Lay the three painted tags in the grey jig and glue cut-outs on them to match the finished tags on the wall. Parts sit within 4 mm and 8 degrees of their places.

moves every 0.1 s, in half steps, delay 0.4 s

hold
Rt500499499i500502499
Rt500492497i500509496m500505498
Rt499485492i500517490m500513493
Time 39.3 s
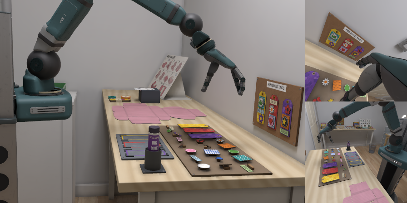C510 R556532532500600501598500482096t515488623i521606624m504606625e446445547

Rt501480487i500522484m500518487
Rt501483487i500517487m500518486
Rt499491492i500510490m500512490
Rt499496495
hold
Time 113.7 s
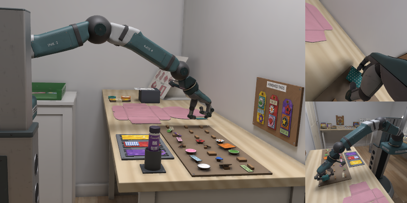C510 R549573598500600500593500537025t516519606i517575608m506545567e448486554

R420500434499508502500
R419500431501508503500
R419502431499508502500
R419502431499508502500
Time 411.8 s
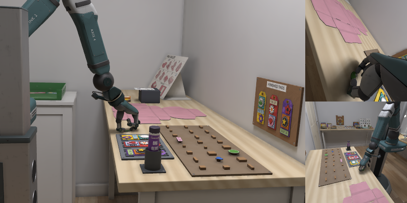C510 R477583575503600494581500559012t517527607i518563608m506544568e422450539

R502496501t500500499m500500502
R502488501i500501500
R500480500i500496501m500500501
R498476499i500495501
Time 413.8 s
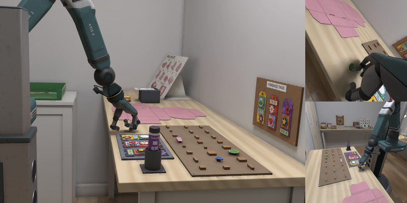C510 R473581569490599494587512548025t516519606i516575608m506544574e420447535

R494502517500496500500
R494500517500496500500
R496500518500496500500
R496500518500494500500
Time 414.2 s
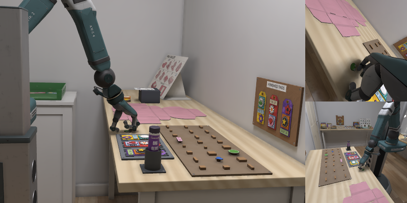C510 R473583569489599494587512548025t516519606i516574607m506544574e421448536

R494502517
R494502517500496500500
R494500517500496500500
R494500515500496500500
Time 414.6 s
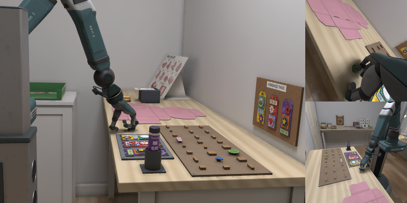C510 R472583573490599494585512551025t516519606i516574607m506544574e420448538

R497498507
R499492502
R500484500
R498478499
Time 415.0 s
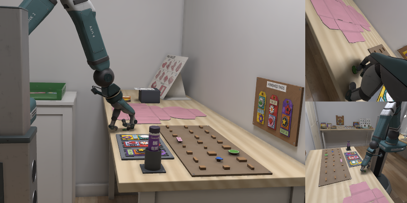C510 R470583576490599493583512554025t516519606i516574607m506544574e420448539

R498478499
R500480500
R502488501
hold
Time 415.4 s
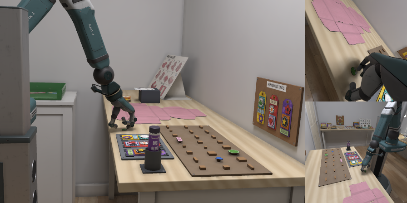C510 R470580577490599493583512554025t516519606i516574608m506544574e418447539

hold
hold
R499494485500504500500
R500492466500508500500
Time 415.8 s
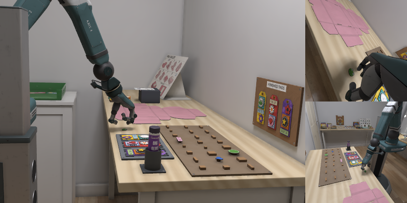C510 R470577577490599493583512554025t516519606i516574608m506544574e416445537

R504494439500514500500
R505498419500518500500
R507498408500522500500
R504500410499522502500
R504502427500518500500
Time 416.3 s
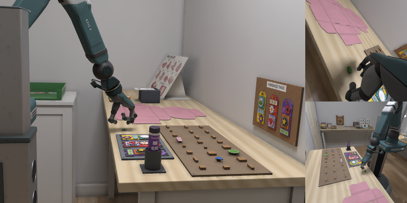C510 R470576573490599494585512552025t516519606i516574608m506544574e415444535

R505506448498512499500
R502504471
hold
R501500496
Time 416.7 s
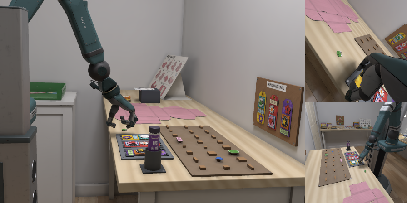C510 R471575556489599496592512538025t516519606i516574608m506544574e414442528

R503500499500502500500
hold
R500500500500500500500
R498502499
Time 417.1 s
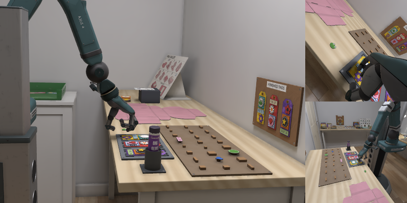C510 R471576549489599496594512533025t516519606i516574608m506544574e414441525

R500510500
R500516500
R500516500
R500514500
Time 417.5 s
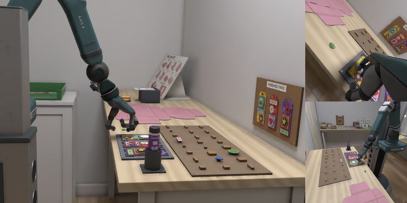C510 R471576549489599496594512532025t516519606i516574608m506544574e414442525

R500510500
R500506500
R499502497
R500500494500502500500
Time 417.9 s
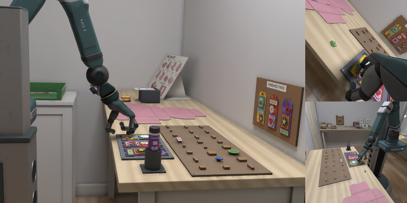C510 R471579549488599496594512532025t516519606i516574608m506544574e417443526

R500500494
R500502496
hold
hold
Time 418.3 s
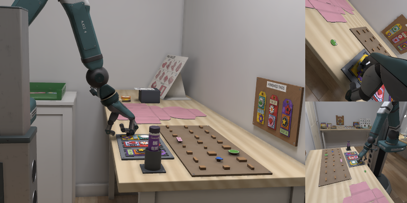C510 R471580548489599496594512532025t516519606i516574608m506544574e418444526

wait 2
R499498502
R500496506
R502490507500498500500
R501486503
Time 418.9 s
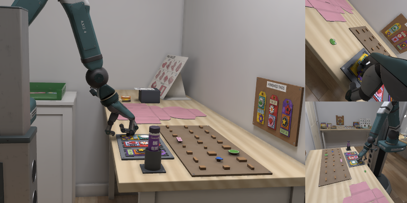C510 R471581548489599496594512532025t516519606i516574607m506544574e418444526

R500482500
R498484499
R499490502
hold
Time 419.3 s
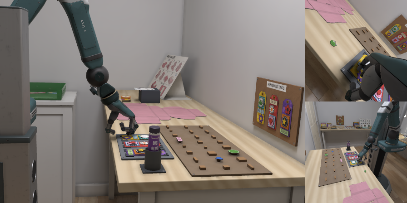C510 R471579549489599496594512532025t516519606i516575608m506544574e417443526

hold
hold
R509496510500498500500
R520494520500496500500
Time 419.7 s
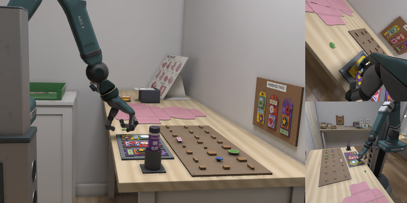C510 R471576549489599496594512532025t516519606i516575608m506544574e414442525

R524500526500496500500
R524504526500496500500
R515504516
hold
hold
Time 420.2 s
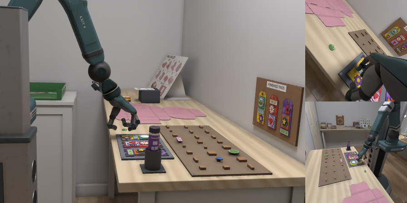C510 R473576551489599496593512534025t516519606i516575608m506544574e415442526

hold
R500506500
R500514500
R500516500
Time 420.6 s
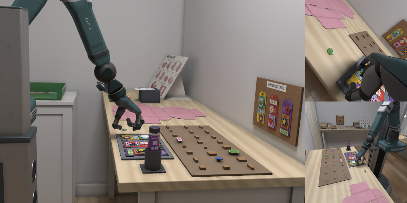C510 R477577554488599496593512536025t516519606i516575608m506544574e417444528

R500514500
R500510500
R500506500
R501504498
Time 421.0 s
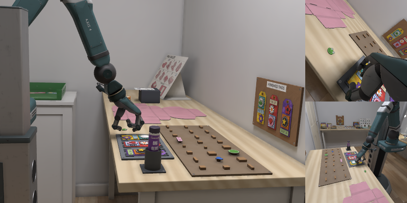C510 R477578554489599496593512535025t516519606i516575608m506544574e418444528

R500502496
R500500496500502500500
R501498496
hold
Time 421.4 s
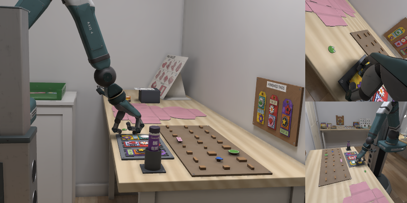C510 R477580554489599496593512535025t516519606i516575608m506544574e420445529

hold
hold
R499498502
R498496506500498500500
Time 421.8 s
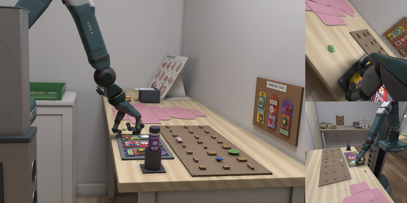C510 R477580553489599496593512535025t516519606i516575608m506544574e421446528

R498492506
R499486504
R499482502
R500484500
R500490500
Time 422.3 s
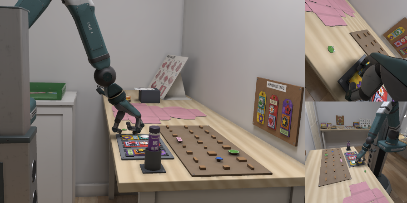C510 R477580554489599496593512535025t516519606i516575608m506544574e420445528

hold
hold
hold
R511496489500504500500
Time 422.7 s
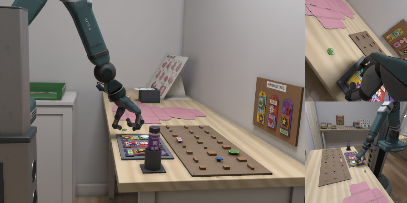C510 R477576554489599496593512536025t516519606i516575608m506544574e417444528

R522494476500508500500
R537494458500512500500
R549498444500516500500
R556500438500518500500
R551504438500518500500
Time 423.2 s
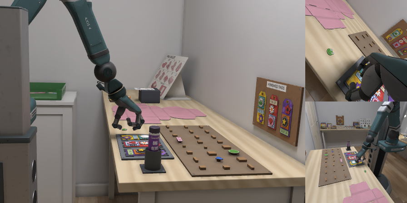C510 R477576554489599496593512534025t516519606i516575608m506544574e417443527

R537514454500512500500
R521524474500506500500
R509522486
R502516494
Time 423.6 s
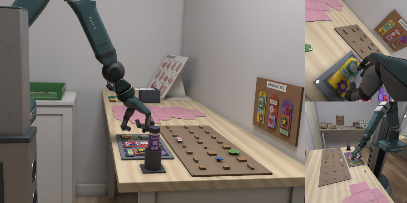C510 R487575543488599497596512524025t516519606i516575608m506544574e421445523

R501508498501500498500
R501504498
R500502496
R500502496500502500500
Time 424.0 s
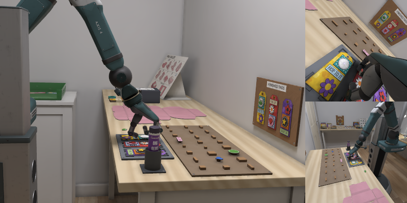C510 R493579537487599498598513517025t516519606i516575608m506544574e426448521

R500502494
hold
hold
R500498500
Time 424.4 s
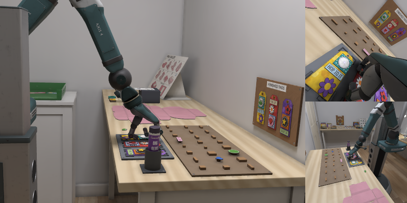C510 R493580536488599498598512517025t516519606i516574608m506544574e427449521

R499496502
R499490502
R499484504500498500500
R499480504
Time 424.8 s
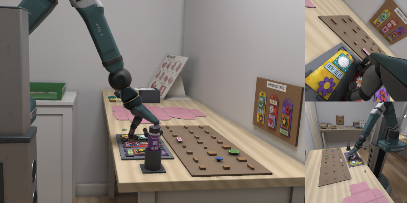C510 R493581536488599498598512517025t516519606i517574607m506544574e427449521

R498478506
R499486504
hold
hold
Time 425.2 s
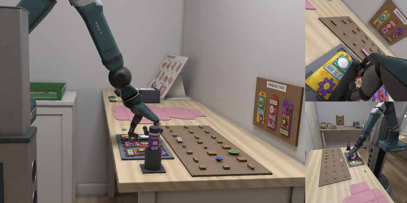C510 R493579536488599498598512517025t516519606i516574608m506544574e426448521

R483498494
R466498489
R464510488500502500500
R472524489
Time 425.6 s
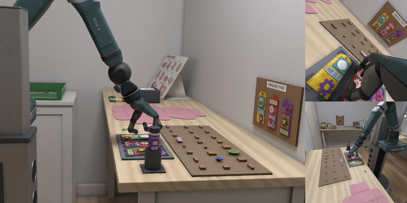C510 R492576537488599498598512518025t516519606i516574608m506544574e423446521

R485526494
R494516498
R500508500
R501504498
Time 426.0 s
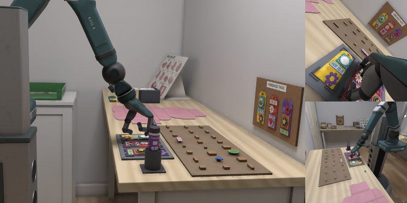C510 R487576535489599498598512517025t516519606i516574608m506544574e421445520

R501502498
hold
hold
R501500496
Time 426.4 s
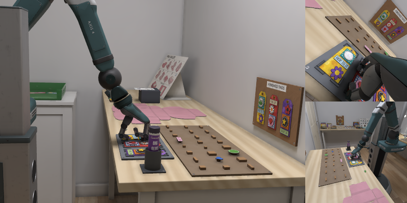C510 R485580534488599498598512517025t516519606i516574608m506544574e424446520

R502500494500502500500
hold
hold
hold
hold
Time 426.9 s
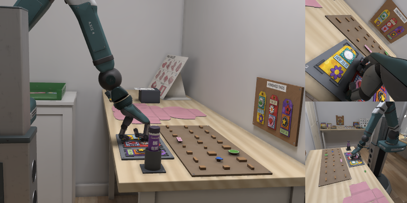C510 R485581534488599498598512516025t516519606i516574608m506544574e424446520

R501500498
hold
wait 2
R499498504
R498496506
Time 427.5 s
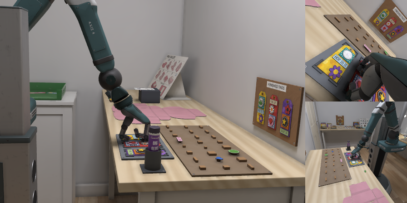C510 R485580533488599498598512516025t516519606i516574608m506544574e424446520

R499492504
R499486504500498500500
R499480504
R499478504
R497486503
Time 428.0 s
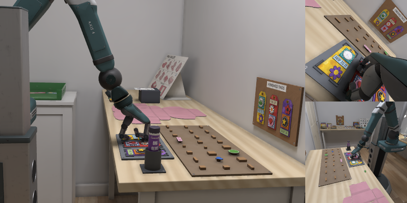C510 R485580534488599498598512516025t516519606i516574608m506544574e423446520

hold
hold
hold
R508496486499504502500
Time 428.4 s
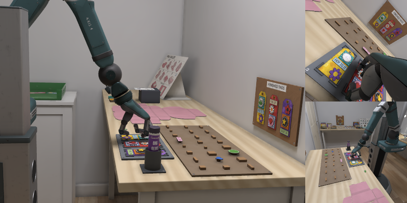C510 R485576535488599498598512517025t516519606i516574608m506544574e420444520

R515494467499508504500
R521496444499514504500
R526500426499520504500
R528500419500522504500
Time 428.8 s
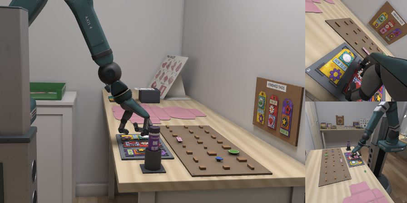C510 R485576535488599498598512516025t516519606i516574608m506544574e419444520

R528502421500520504500
R520514441499512504500
R511524466499506502500
R504522482
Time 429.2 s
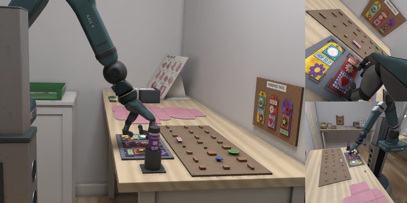C510 R490575522485599500599515505025t516519606i516574608m506544574e421444516

R501514492
R500508496500500500500
R501504498
hold
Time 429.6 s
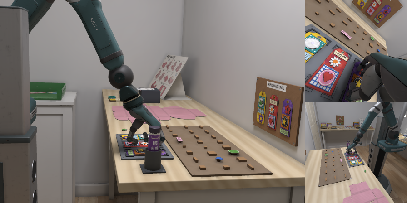C510 R493578512482598501598518496025t516519606i516574608m506544574e425447511

hold
hold
R501500496
R500500494500502500500
